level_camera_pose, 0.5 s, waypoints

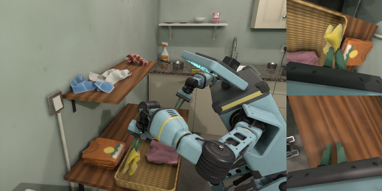R 242 613 1306, -53 77 -36, -83 -38 40, 14. L -42 544 736, -30 95 8, -92 -31 24, 8. Base. Camera 1491, 0 37 93, 100 1 0
R560653577447577464417462540014 L490636434470595508408469524008 B500500500

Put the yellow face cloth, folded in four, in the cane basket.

R560653577447577464417461540014 L491642434473596508407472525007
